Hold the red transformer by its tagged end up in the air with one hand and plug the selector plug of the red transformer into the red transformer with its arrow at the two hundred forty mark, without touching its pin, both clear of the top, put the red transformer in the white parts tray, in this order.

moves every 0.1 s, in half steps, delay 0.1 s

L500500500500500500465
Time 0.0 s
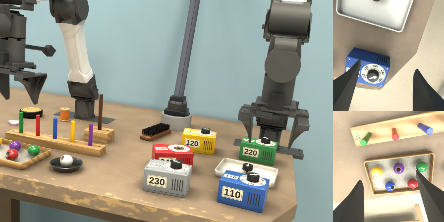C514 R413559483500600500597500474075 L556561442499600500596500473075

R512496498499496498500 L500502504502504499500
R531492494495490496500 L499506510503510498500
R553486488491480492500 L499510519506520494500
R570482486487470489500 L498514529509528492500
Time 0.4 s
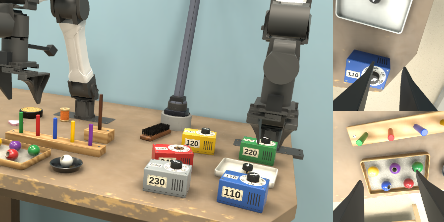C514 R416558482502600498597498477075 L556562444500600501595500470040

R574486485485464486500 L496516534512534489500
R568494487483462487500 L494516538512536489500
R562498488482462485500 L494516538512538489500
R559498487482462485500 L497518539513538490500
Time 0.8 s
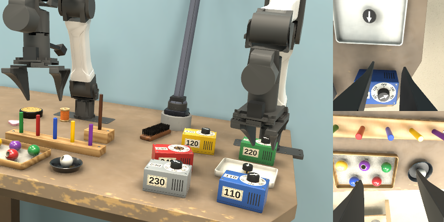C514 R429557479512599490599488500075 L555565450508599507587497450040

R559500490482462485500 L498518538513536490500
R560502489483462487500 L498518538512536489500
R560500489483462487500 L497516536510536490500
R559498487482462485500 L496518534510538490500
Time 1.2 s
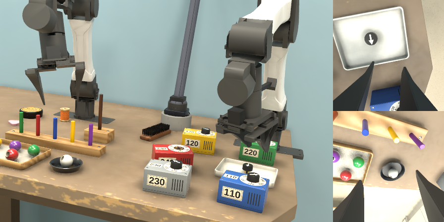C514 R440557477524596484595481525075 L554569457517598513572497431040

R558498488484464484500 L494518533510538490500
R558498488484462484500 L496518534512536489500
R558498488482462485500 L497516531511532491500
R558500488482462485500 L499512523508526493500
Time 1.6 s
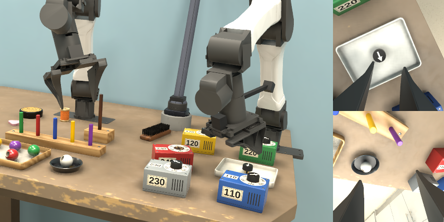C514 R451557475537591482583475549075 L553572464527595516554499416040

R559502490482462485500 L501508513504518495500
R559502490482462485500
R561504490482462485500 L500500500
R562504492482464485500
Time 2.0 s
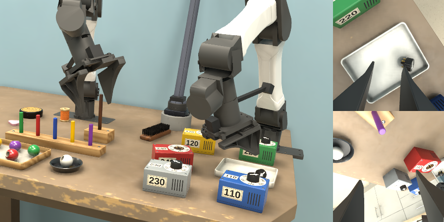C514 R462557473550585483566475571075 L553573467531594516546501411040

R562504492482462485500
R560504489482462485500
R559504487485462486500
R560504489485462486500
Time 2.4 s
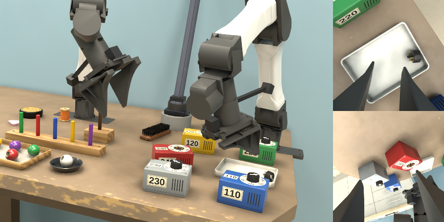C514 R473558472561578488545479587075 L553573467531594516546501411040

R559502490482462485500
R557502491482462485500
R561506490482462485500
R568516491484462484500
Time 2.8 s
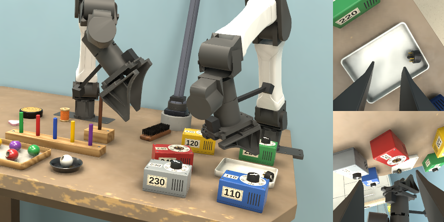C514 R484558470570571496520485597075 L553573467531594516546501411040

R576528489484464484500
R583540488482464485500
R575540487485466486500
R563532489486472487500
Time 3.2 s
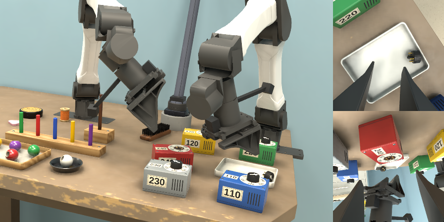C514 R497564468576565506496495600075 L553573467531594516546501411040

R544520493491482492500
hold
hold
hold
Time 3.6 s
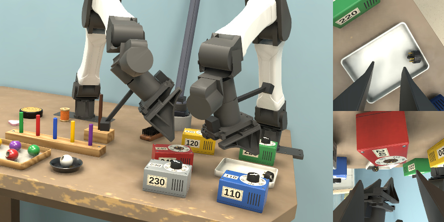C514 R504568467577562511486499599075 L553573467531594516546501411040

L502500496501510502500
L505500493502518503500
L507502489506528506500
L508504486507536508500
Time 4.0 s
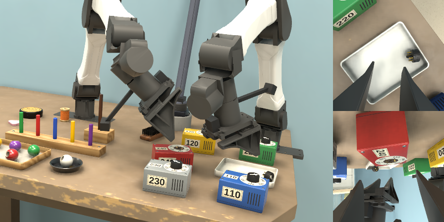C514 R504568467577562511486499599075 L554574466530594516539503408040

L510504485508542507500
L511504487508542507500
L511504487509542508500
L511504487509542508500
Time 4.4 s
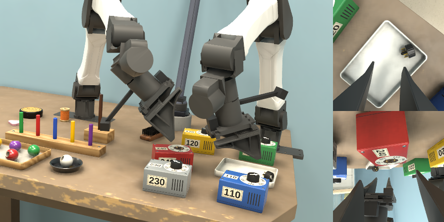C514 R504568467577562511486499599075 L556574464530594514514510402040

L509504488509544508500
L511504487509542508500
L512504484509542508500
L512504484509542508500
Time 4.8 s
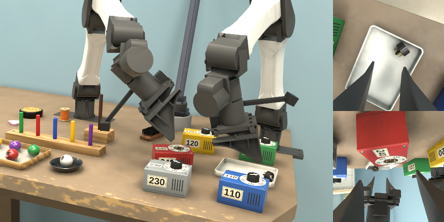C514 R504568467577562511486499599075 L558575462528595512486517402040

L512504484508542509500
L511504487508542509500
L511504487509542508500
L509506488509542508500
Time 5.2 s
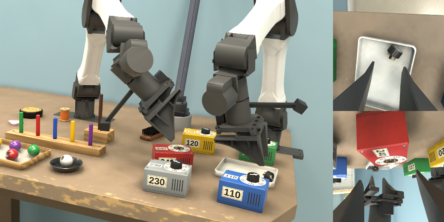C514 R504568467577562511486500599075 L560576459526596511460521411040

L509506488509542508500
L507504489509542508500
L506504490508534507500
L504504491506526506500
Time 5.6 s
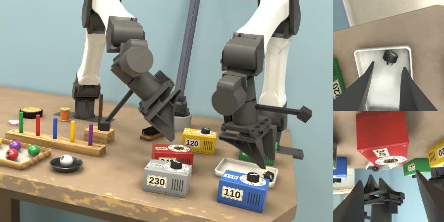C514 R504568467577562511486500599075 L562577457525596510436524427040

hold
L499500498502506503500
R503500498
hold
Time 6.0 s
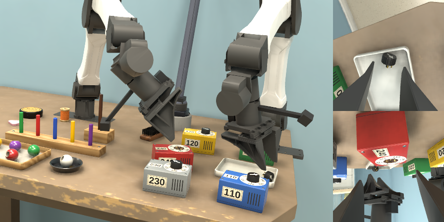C514 R504568467577562511486500599075 L562577456524597510430525433040

L500502500
L500508500506500503500
L499516503512498505500
L502526503515496505500
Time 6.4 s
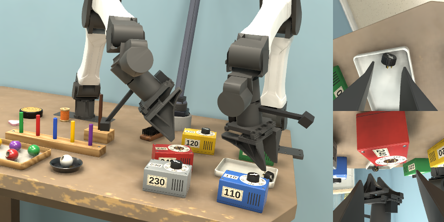C514 R504568467577562511486500599075 L562578456523597513430525433040

L503530505514496504500
L505528504
L504522502
L502518503
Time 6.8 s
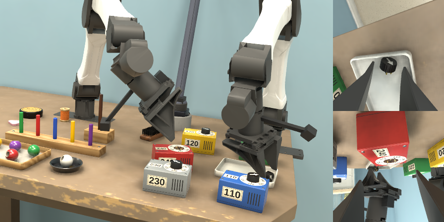C514 R504568467577562511486500599075 L563583457521596520431529433040

L501514502
L501508502
hold
hold
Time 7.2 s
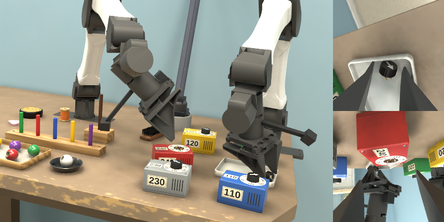C514 R504568467577562511486500599075 L564585458521596520431529433040

L497502499501500502460
hold
hold
hold
